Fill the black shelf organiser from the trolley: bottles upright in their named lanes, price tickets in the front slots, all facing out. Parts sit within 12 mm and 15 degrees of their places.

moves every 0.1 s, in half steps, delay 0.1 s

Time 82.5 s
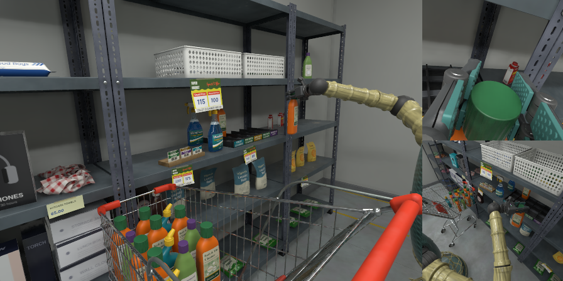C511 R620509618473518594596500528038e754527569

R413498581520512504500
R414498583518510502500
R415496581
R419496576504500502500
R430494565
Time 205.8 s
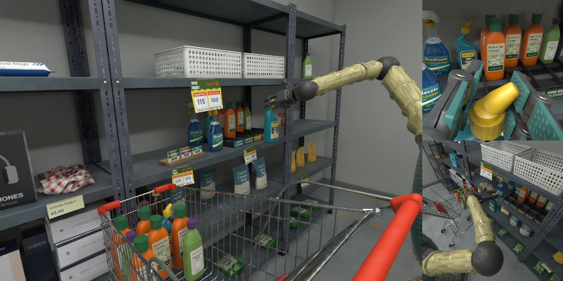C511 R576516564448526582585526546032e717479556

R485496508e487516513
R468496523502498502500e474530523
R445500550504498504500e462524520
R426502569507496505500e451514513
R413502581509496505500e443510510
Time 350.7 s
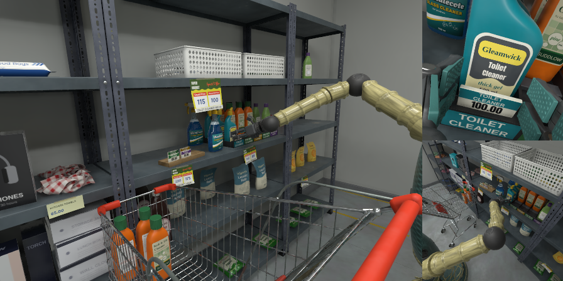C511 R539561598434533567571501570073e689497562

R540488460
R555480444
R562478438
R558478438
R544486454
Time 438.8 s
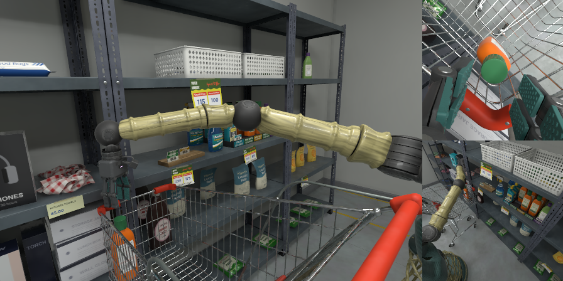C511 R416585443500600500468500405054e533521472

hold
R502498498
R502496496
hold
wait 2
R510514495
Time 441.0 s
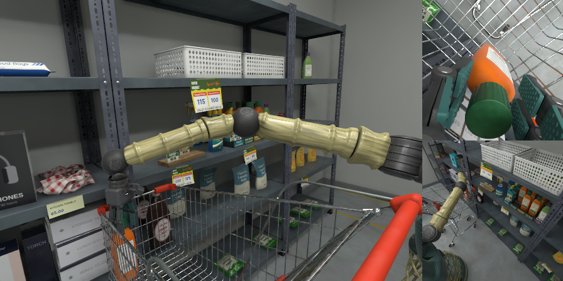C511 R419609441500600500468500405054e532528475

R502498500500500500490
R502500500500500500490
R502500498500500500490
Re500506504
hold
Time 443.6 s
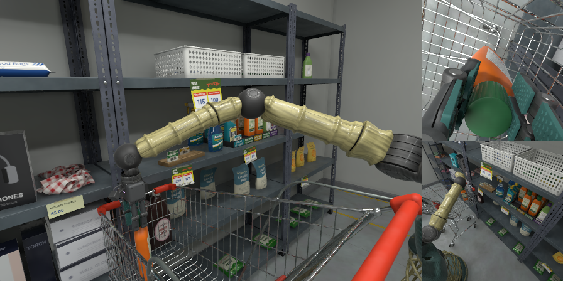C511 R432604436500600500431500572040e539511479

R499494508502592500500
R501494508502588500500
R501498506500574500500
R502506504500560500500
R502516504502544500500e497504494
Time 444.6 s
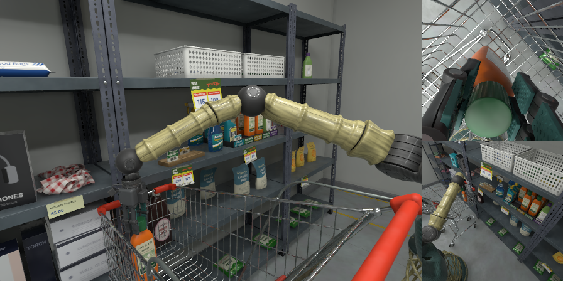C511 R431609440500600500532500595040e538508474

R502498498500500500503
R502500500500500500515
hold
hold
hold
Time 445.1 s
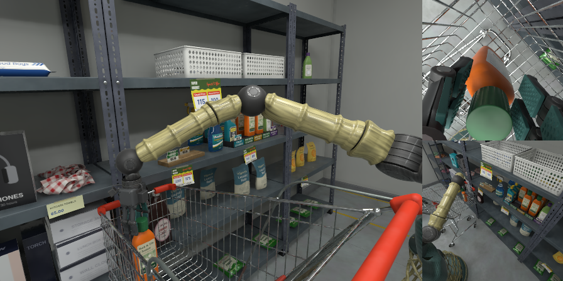C511 R431609439500600500532500595055e538508474

hold
hold
R500480498
R502460498500502502500
R505444493503510508500
R507438491506520516500
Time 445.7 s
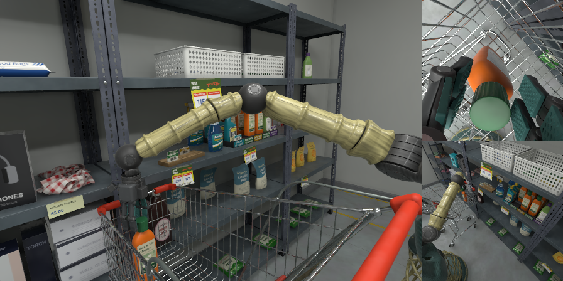C511 R431604439499600501534500594055e539506474

R509454487512530523500
R513474485517538529500
R512484481521542532500e526422431
R512484481523544532500
R512486483527542530500e515440382
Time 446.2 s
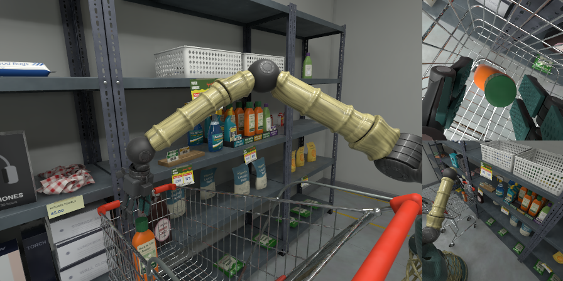C511 R434595435477595519563500578055e546487465

R514492483531538529500e509458368
R515506485537528531500e504478373
R512516483541518530500e496500376
R510524483543512530500e496516354
R512528483545512530500e496534334
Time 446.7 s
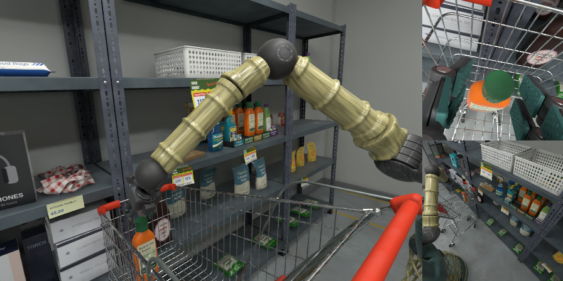C511 R437596432461574555582500558055e549477432

R514526481547512530503e496552332
R514526481547510528503
R511524485540508522500
R507518487530506515500
R505510491517504508500
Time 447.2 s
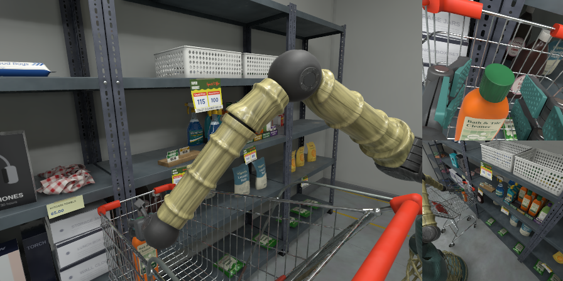C511 R440602428453536581586500550058e548491391

hold
R502498500502500502500
hold
hold
R497506510504500502500
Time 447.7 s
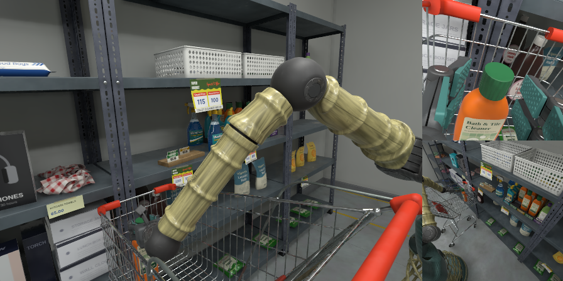C511 R441603427453531583587500549058e548496385

R492512525508500503500
R486518538513500507500e483538496
R482520544515500509500
R482516546513500507500
R482508538509500505500
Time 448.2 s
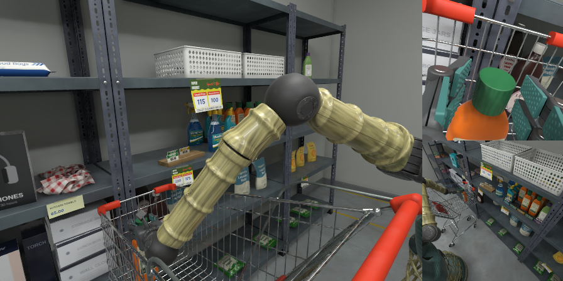C511 R437607436452520585587499549058e544504384

R485502532507500505500
R488502523506500503500
R493500513
hold
R502498500
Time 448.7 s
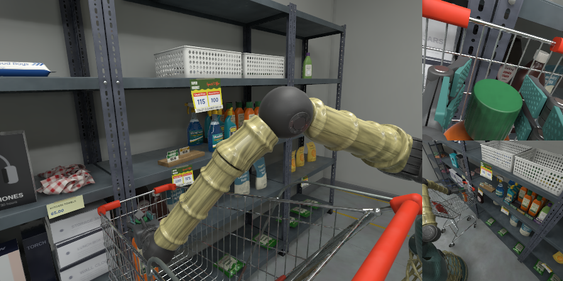C511 R433608443452514586587500549058e541511384

R502500500500498500460
R500500500500500500460
R500498498500500500460
R500498498500500500462
hold
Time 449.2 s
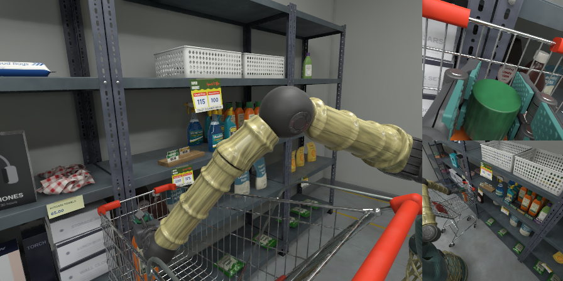C511 R434608443451514586587500549038e541511384

hold
R502498500
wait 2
R500482500e503486506
R500464500e509470509
R502436500e517454508
R504412498e525440508
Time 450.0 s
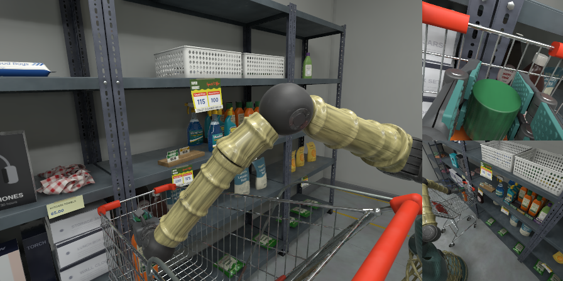C511 R433605443451514586587500549038e542508385

R502390498e531426511
R500378500e538420514
R502374500e542422516
R502374500e542426518
R500372498e542428520
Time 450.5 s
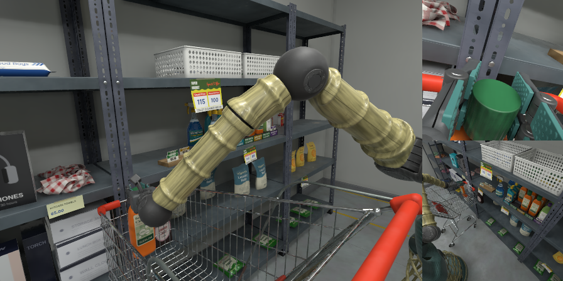C511 R433577443451514586587500549038e551488388

R502372500e544432520
R502374500e544438520
R502372498e542442522
R502372498e543446524
R504374496e544448522
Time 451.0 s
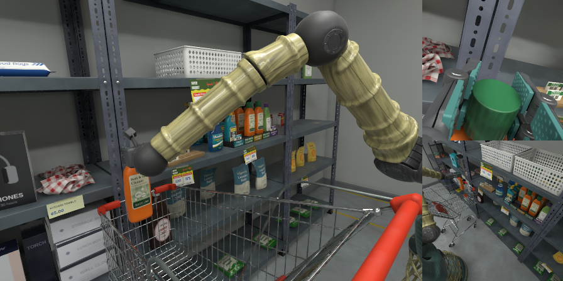C511 R433542443451514586587499549038e563470394

R512380481500492502500e553444513
R524392457500484502500e571438503
R541420428500474500500e585440490
R553452402500464500500e596442479
R560478392500460500500e600448474
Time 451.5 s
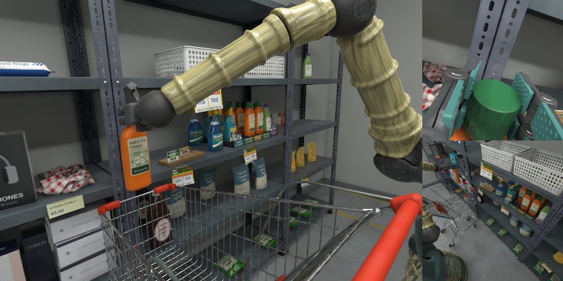C511 R437515436444514582582500557038e581454396

R560490392498460498500e594456477
R560496392498458498500e591462481
R560496390500458500500e585466488
R560494390500458500500e578470496
R560494390500458498500e571472509
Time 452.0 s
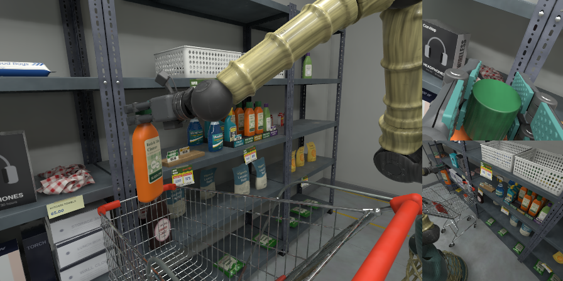C511 R455510403415514551551500586038e607442389

R560496390498458498500
R560496392498458500500
R560496390500458500500
R558496390500456500500
R558494390500456500500e511476569
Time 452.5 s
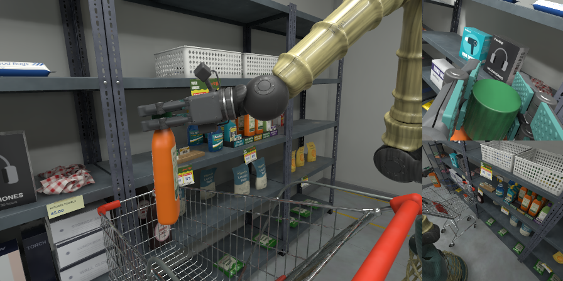C511 R472510373402514514514500599038e623435395

R558494390498458498500e503482570
R556494396498460498500e487486574
R551494405500462500500e459492596
R537496430500470500500e441500600
R522496456498480500500e444506584
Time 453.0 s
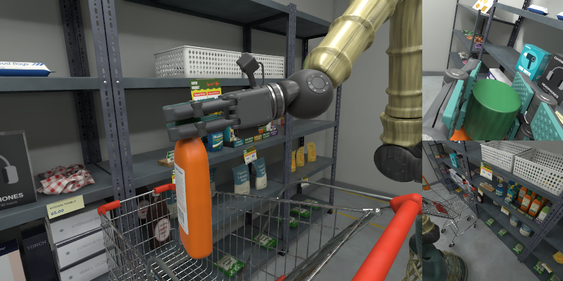C511 R488509344404514477477500597038e622430414

R510496477e461506552
R503496492500496500500e482504522
Re495502507
hold
hold
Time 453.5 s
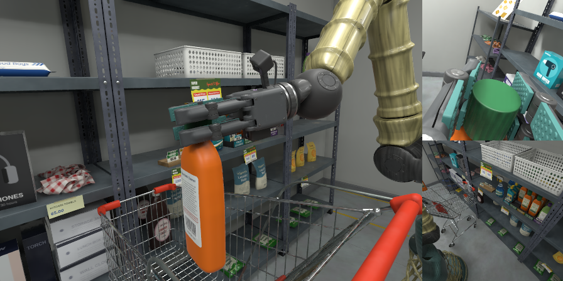C511 R491509337406514468468500595038e615431425

hold
hold
R500498502
hold
hold
hold
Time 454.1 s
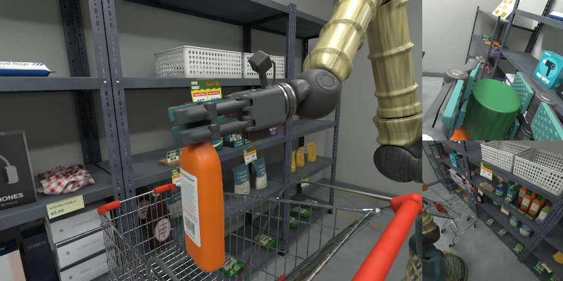C511 R491509338406514468468500595038e614431426

hold
B500500497
B500500490
R502496500 B500500482
B500500475
R500496504 B500500467
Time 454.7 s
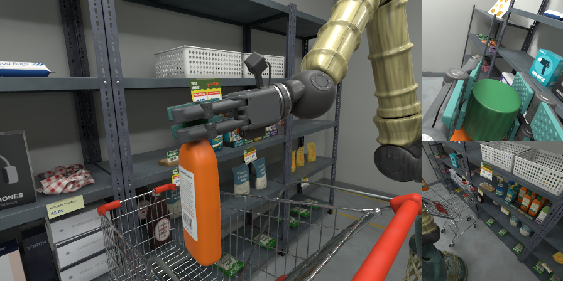C511 R489509344405514471471500596038e615431428

B500500460
B500500454
B500500448
B500500442
R502498502 B500500437
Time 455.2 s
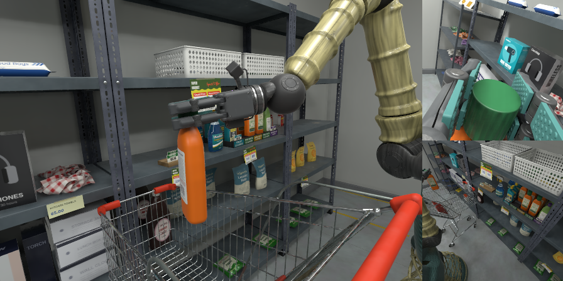C511 R483509378402514486486500599038e621431441

B500500432
B500500428
B500500425
R504496500 B500500422
B500500420
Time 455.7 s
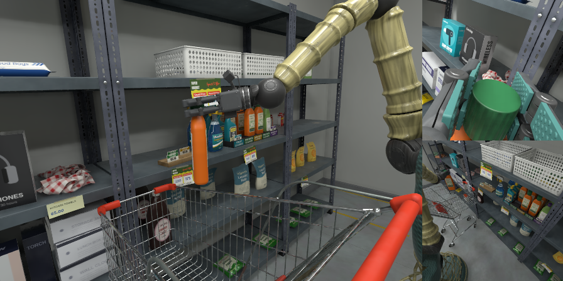C511 R486509428401514510510500599038e636431459

B500500419
B500500419
B500500419
R502496500500502500500 B500500419
R502496500 B500500420
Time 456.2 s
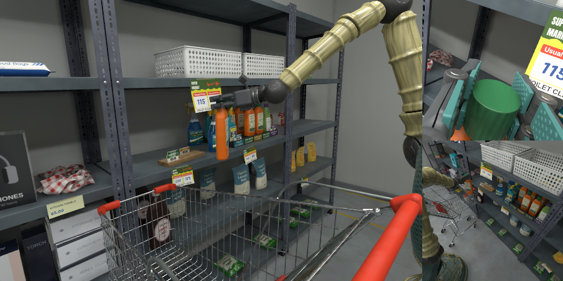C511 R509509497411514542543500590038e659431474

B500500423
B500500427
R500498496 B500500430
B500500435
B500500439
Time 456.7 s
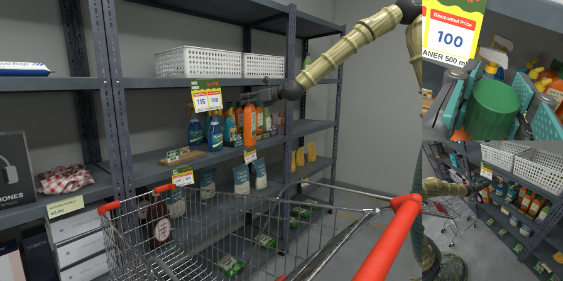C511 R543509542425514565566500575038e683431480

B500500444
B500500450
R498496496 B500500457
B500500464
B500500471
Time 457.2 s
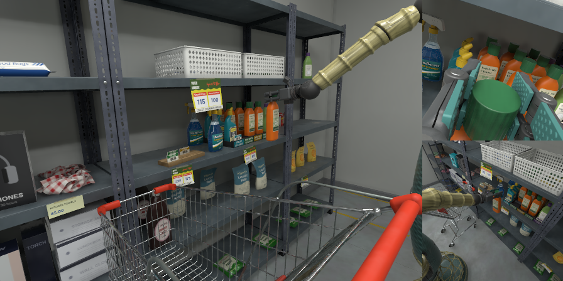C511 R582509573442514581581500558038e701431480

B500500478
R498498498 B500500485
R496498496
hold
hold
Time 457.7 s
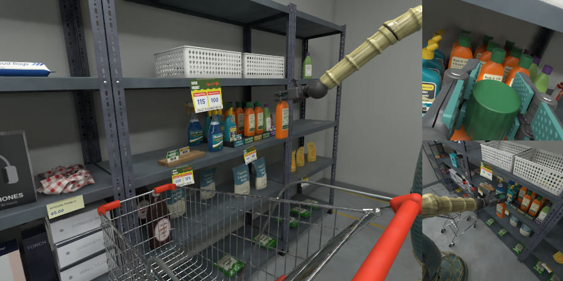C511 R595509581449514585586500552038e707431479

hold
R502496500500498500500
hold
hold
R484498504e502508524
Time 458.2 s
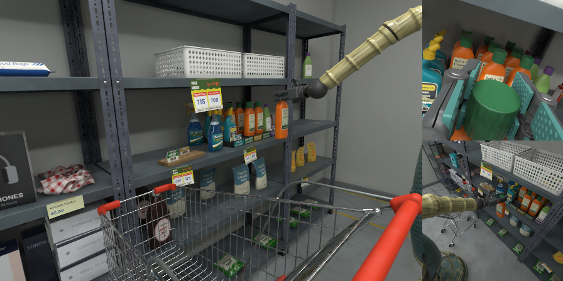C511 R594509580448514584585500552038e708431480

R467498513502500500500e503518556
R448500539504498504500e497534595
R430502561507496505500e476544603
R419504574509494505500e450548589
R415502577511494505500e439552576
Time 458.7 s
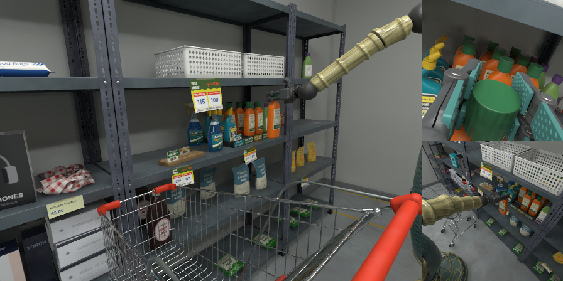C511 R583509589447511584585500553038e705438497

R415500579509496505500e434552567
R418500582506496503500e431552555
R421498578e430550543
R426496569e433548535
R435496558e440544528
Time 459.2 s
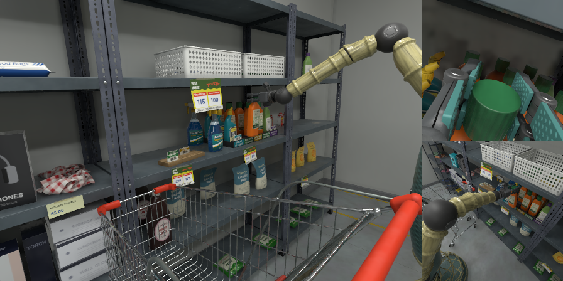C511 R560510611444504583583500556038e686452513

R445496552e446540521
R460496540e459532516
R472494525e473522511
R487492509e486510503
Re494502501
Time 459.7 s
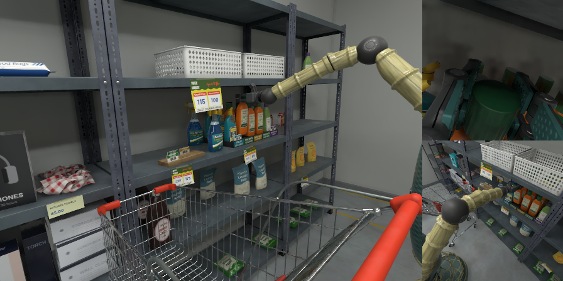C511 R546510625444504583583500556038e673462519

R502496498
hold
hold
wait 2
R502496498
R502496498
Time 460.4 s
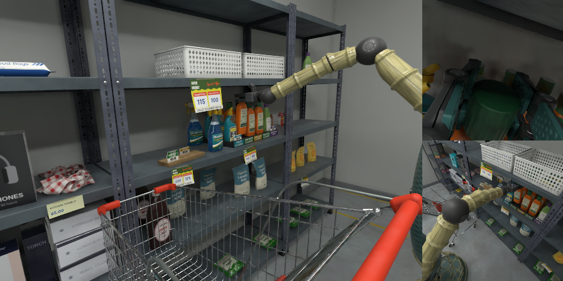C511 R546510625444504583583500556038e673462519

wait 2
R500498498
R498502502498500500500
R496506504
R496506504498500498500
R496506502498500498500
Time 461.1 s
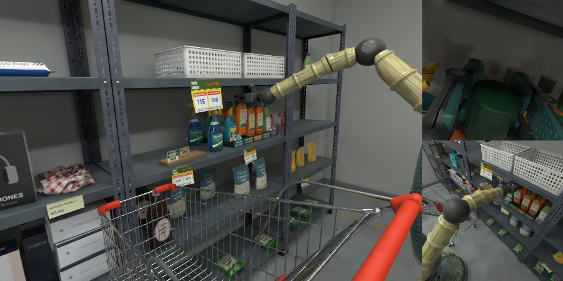C511 R545511626444505583583500556038e672463520

R498504502498500498500
R498504504498500498500
R496506504498500498500
R496508502498500498500
R496506502498500498500
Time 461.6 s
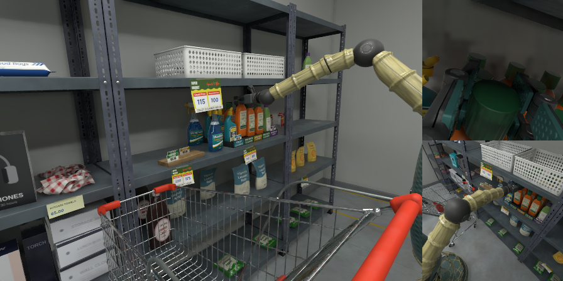C511 R544514628444508582583500556038e671464520

R496504504498500498500
R498504504496500498500
R498506502
R498506500498500498500e489502495
R498506502e487502493
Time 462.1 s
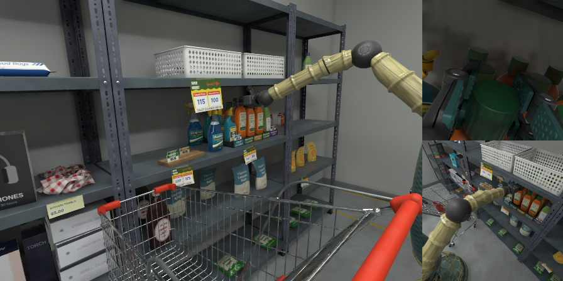C511 R543516629444511582583500556038e669465520

R496504502498500498500e492504497
R498506502498500498500e494504501
R500508502498500498500
R500508502
R500508500
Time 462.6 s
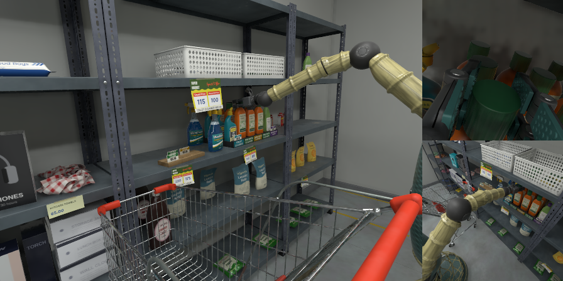C511 R543519630444514582583500556038e667466520

R500508498
R500508498
R500506498
hold
hold
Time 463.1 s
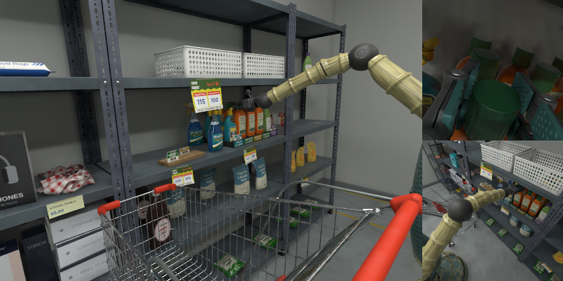C511 R542522630444514582583500556038e667468521

R500496498
hold
hold
hold
R502498498500500500519
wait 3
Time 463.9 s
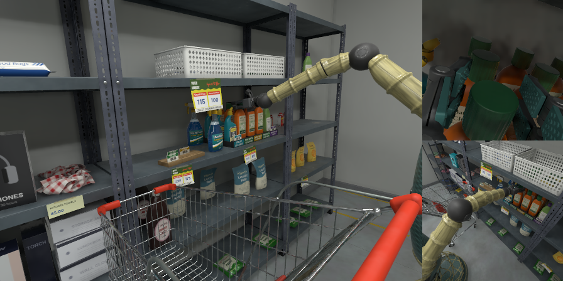C511 R543521630444513582583500556057e667468521

R502502496
R512500483
R527496463
R548494439502500502500e548456481
R566494417e564444472
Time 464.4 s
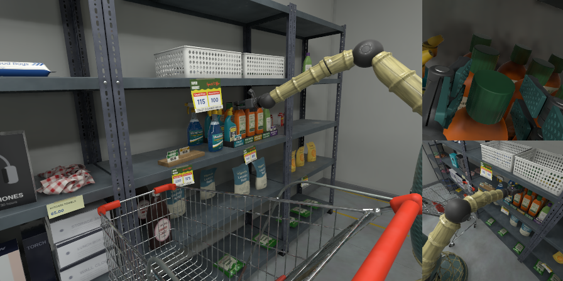C511 R546522626444514582583500556057e670465520

R580496410e575442469
R586496411500504500500e572442459
R588496413498512498500e554438436
R588492411494520497500e531434407
R588484409489532495500
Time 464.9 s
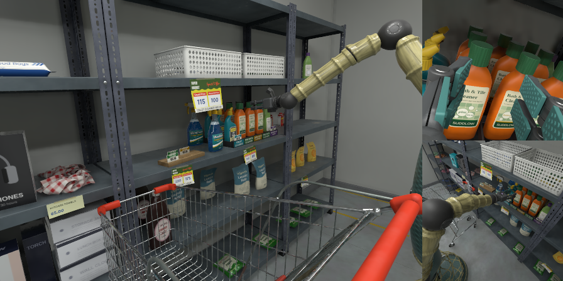C511 R570520600449513585586500552057e689449509

R590480411487540493500
R586482415487540495500
R577488428490534497500
R557494448494524497500
R533498469496514498500
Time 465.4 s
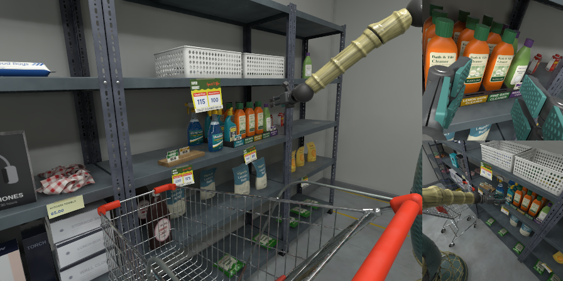C511 R593516578477523595597501523057e692434478

R513500487
hold
hold
hold
hold
